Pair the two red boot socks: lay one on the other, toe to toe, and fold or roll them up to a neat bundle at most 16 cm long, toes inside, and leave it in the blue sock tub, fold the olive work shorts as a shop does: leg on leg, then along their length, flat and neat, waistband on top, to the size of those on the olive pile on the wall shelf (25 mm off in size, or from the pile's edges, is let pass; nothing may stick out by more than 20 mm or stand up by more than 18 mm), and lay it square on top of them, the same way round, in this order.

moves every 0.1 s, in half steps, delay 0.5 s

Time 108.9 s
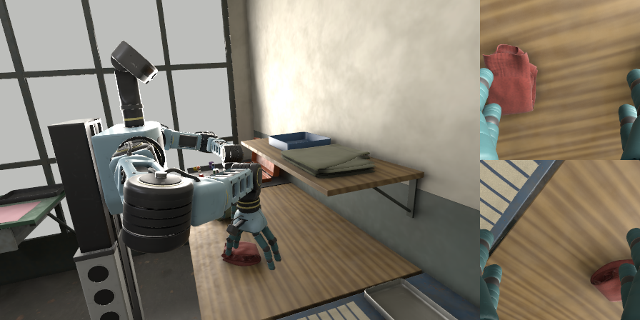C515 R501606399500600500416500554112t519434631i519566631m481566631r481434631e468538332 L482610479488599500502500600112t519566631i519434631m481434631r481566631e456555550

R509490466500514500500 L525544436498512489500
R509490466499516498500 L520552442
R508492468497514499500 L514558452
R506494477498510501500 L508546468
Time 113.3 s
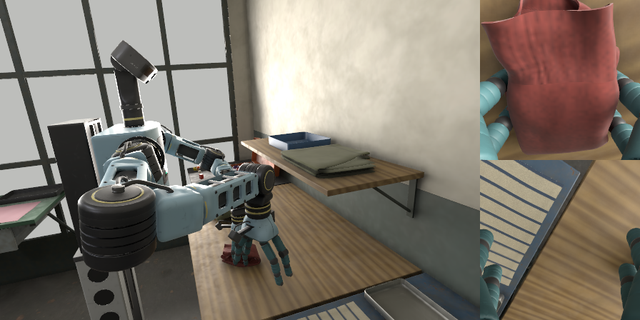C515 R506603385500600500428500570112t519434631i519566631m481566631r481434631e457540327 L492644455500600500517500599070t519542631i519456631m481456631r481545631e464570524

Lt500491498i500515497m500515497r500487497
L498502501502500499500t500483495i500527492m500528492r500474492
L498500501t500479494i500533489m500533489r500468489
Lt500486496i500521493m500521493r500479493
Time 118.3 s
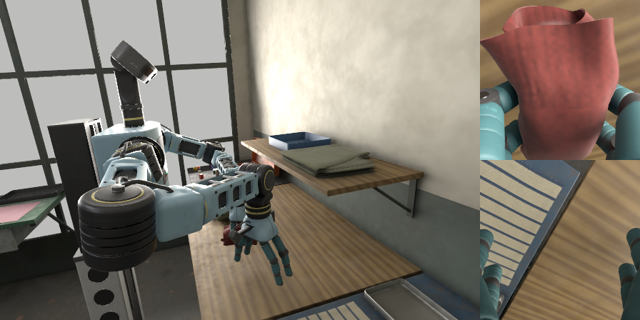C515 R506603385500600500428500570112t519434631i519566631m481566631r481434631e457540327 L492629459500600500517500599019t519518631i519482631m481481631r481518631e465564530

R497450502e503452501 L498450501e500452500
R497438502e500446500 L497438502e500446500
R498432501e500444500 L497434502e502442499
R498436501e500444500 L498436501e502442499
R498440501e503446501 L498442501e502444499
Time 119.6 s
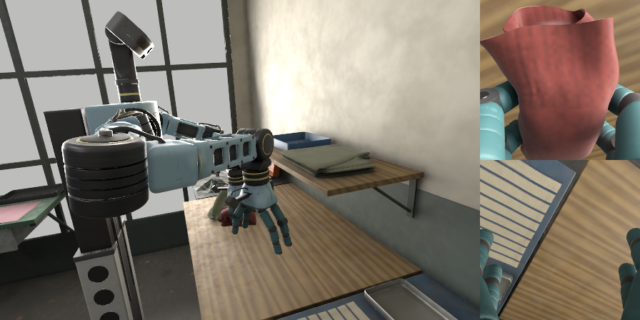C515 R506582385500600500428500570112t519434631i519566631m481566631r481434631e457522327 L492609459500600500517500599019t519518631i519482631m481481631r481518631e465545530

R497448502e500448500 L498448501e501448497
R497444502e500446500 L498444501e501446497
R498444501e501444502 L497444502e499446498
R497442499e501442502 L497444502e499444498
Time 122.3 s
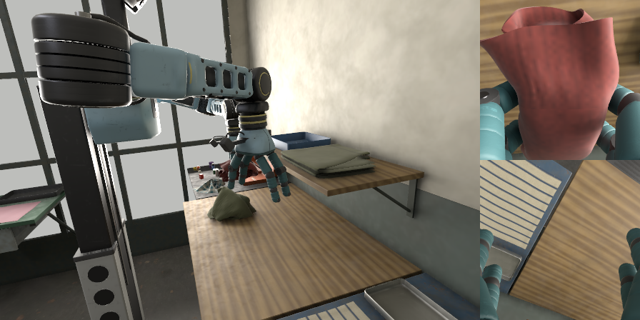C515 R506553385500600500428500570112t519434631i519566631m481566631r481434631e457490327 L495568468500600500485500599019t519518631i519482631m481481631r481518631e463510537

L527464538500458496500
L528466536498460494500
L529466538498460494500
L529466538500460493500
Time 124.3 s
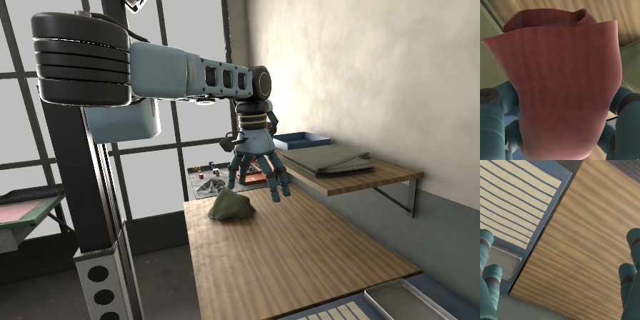C515 R506553385500600500428500570112t519434631i519566631m481566631r481434631e457490327 L524541500510599503404509525019t519518631i519482631m481481631r481518631e460499547

L552498536498474494500
L527498520500486496500
hold
hold
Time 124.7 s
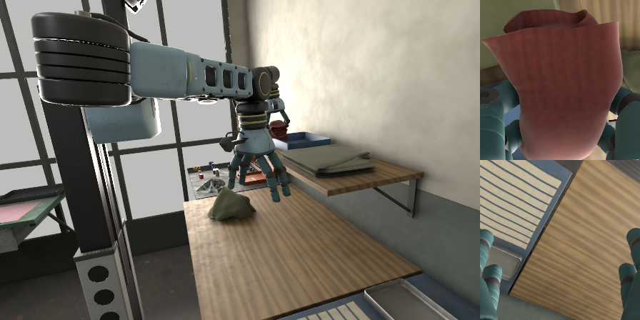C515 R506553385500600500428500570112t519434631i519566631m481566631r481434631e457490327 L538541509513599503401513502019t519518631i519482631m481481631r481518631e463498543

hold
hold
hold
hold
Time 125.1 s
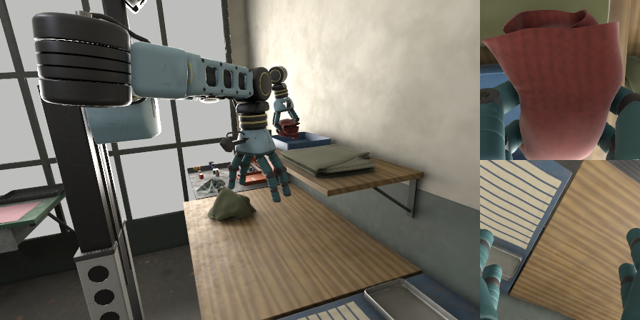C515 R506553385500600500428500570112t519434631i519566631m481566631r481434631e457490327 L546541514514599504402515488019t519518631i519483631m481481631r481518631e466496538

B501501500
B502502500
B503503500
B504504500
B505506500
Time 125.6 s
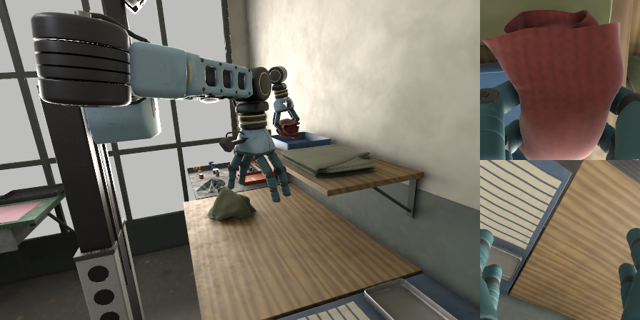C515 R506553385500600500428500570112t519434631i519566631m481566631r481434631e457490327 L546541514515599504402515488019t519518631i519483631m481481631r481518631e466496538

B506507500
B507507500
B507507500
B507508500
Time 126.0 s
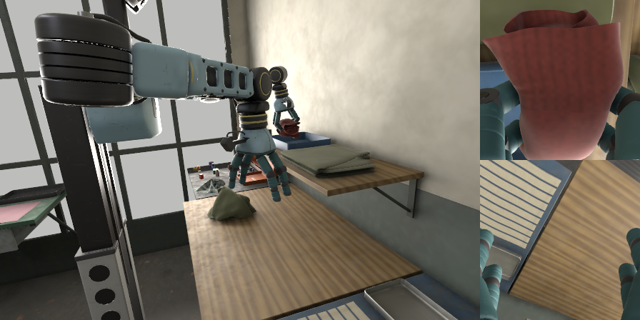C515 R507553386500600500428500570112t519434631i519566631m481566631r481434631e457490328 L547541515515599504402515488019t519518631i519483631m481481631r481518631e467496539

B507508500
B507508500
B507508500
B507507500
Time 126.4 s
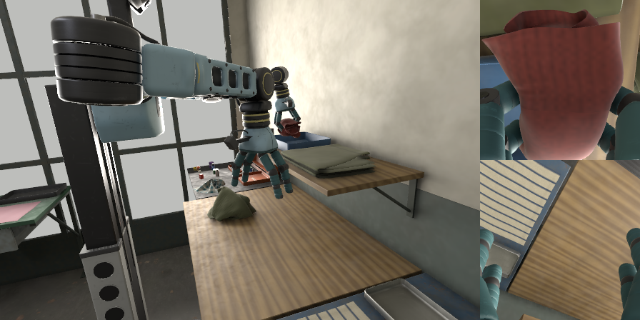C515 R509553389500600500428500570112t519434631i519566631m481566631r481434631e459490331 L549541519515599504402515488019t519518631i519483631m481481631r481518631e468496542

B506506501
B505505501
B504505500
B503504499
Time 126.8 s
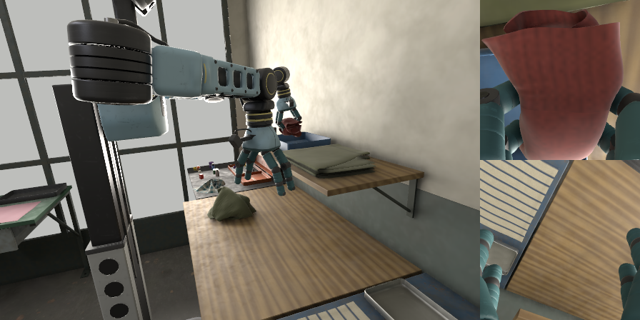C515 R510553393500600500428500570112t519434631i519566631m481566631r481434631e461490335 L551541523515599504402515488019t519518631i519483631m481481631r481518631e470496546

B502502500
hold
B501501500
B502502500
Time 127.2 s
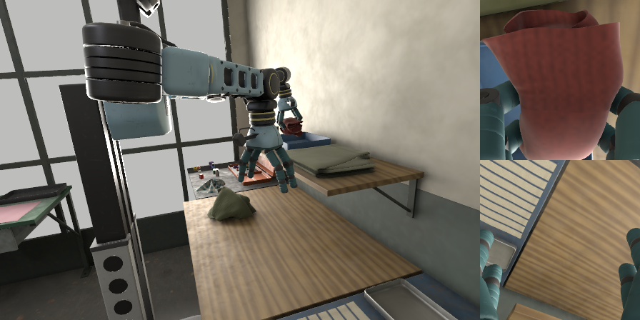C515 R512553396500600500428500570112t519434631i519566631m481566631r481434631e462490338 L552542526515599504402515488019t519518631i519483631m481481631r481518631e472496549

B503503500
B504504500
B504505500
B505506500
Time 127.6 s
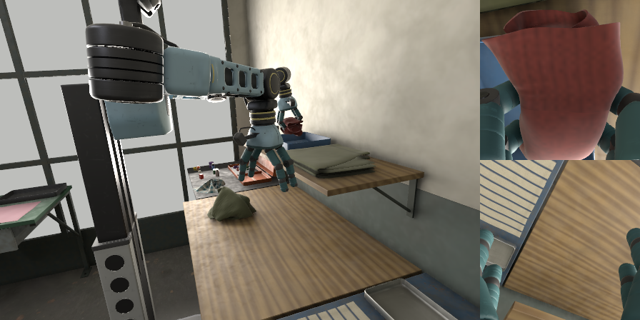C515 R513553397500600500428500570112t519434631i519566631m481566631r481434631e463490339 L552541527515599504402515488019t519518631i519483631m481481631r481518631e472496550

B506507500
B507507500
B507508500
B508508500
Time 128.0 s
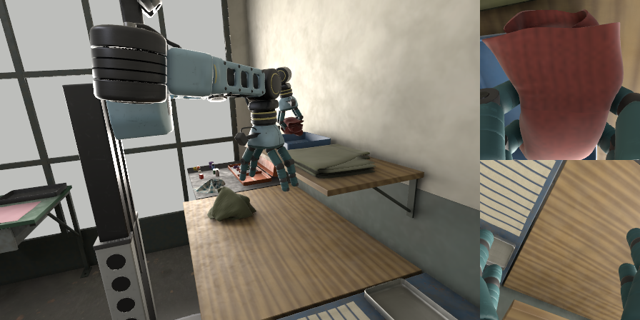C515 R514553399500600500428500570112t519434631i519566631m481566631r481434631e464490341 L553541528515599504402515488019t519518631i519483631m481481631r481518631e473496551

B508508500
B507508500
B507508500
B506507500
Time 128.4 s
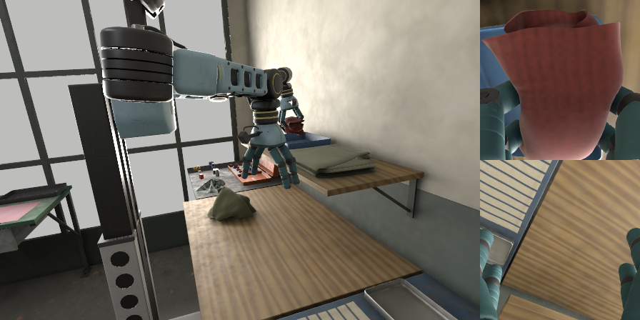C515 R515553402500600500428500570112t519434631i519566631m481566631r481434631e465490344 L555541532515599504402515488019t519518631i519483631m481481631r481518631e475496555

B506506500
B505505500
B504504500
B503503501
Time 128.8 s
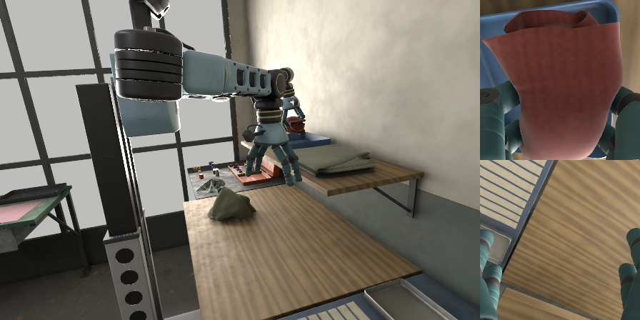C515 R517553406500600500428500570112t519434631i519566631m481566631r481434631e467490348 L557542536515599504402515488019t519518631i519483631m481481631r481518631e477496559

B502502501
hold
B501501499
B502502499
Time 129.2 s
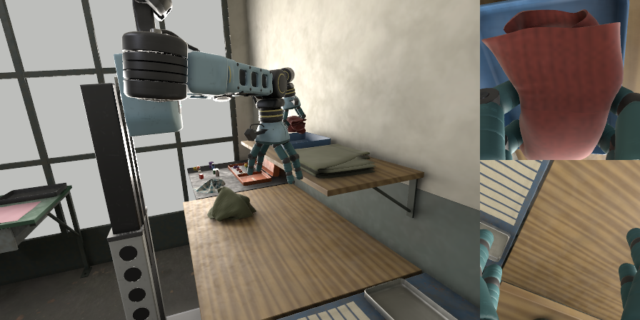C515 R519553409500600500428500570112t519434631i519566631m481566631r481434631e469490351 L559541539515599504402515488019t519518631i519483631m481481631r481518631e478496562

B503504500
B504505501
B505506500
B507507500
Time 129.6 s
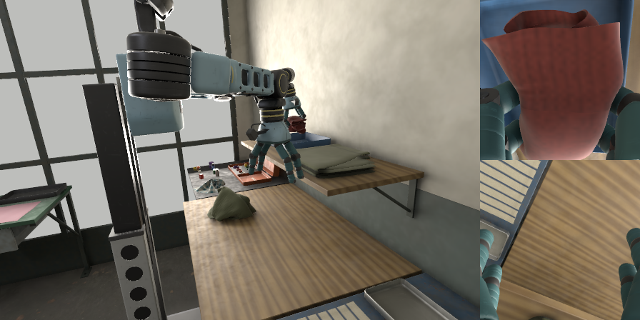C515 R519553410500600500428500570112t519434631i519566631m481566631r481434631e470490352 L559541540515599504402515487019t519518631i519483631m481481631r481518631e479496563

B507508500
B507508500
B507507500
B507507500
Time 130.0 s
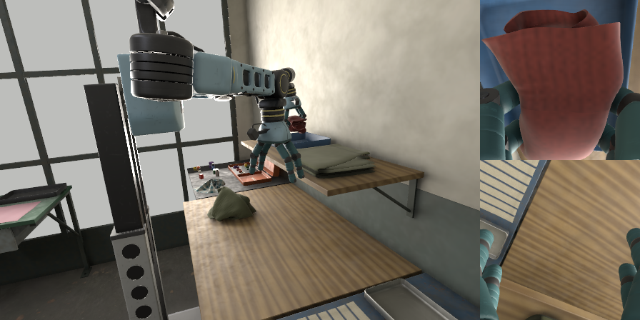C515 R520553412500600500428500570112t519434631i519566631m481566631r481434631e471490354 L560541541515599504402515487019t519518631i519483631m481481631r481518631e480496565

B506507500
B505506500
B505504500
B503503500
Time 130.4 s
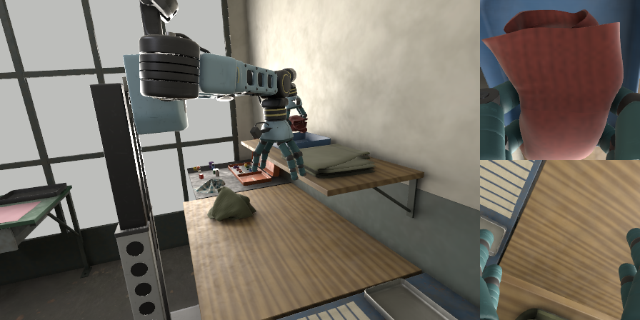C515 R522553416500600500428500570112t519434631i519566631m481566631r481434631e472490357 L562542545515599504402515488019t519518631i519483631m481481631r481518631e481496568

B502502500
hold
hold
hold
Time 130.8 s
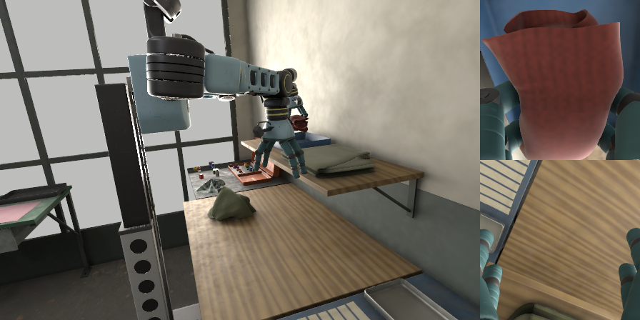C515 R524553419500600500428500570112t519434631i519566631m481566631r481434631e474490361 L564541549515599504402515487019t519518631i519483631m481481631r481518631e483496572

hold
hold
L497502502
L497506502500498500500
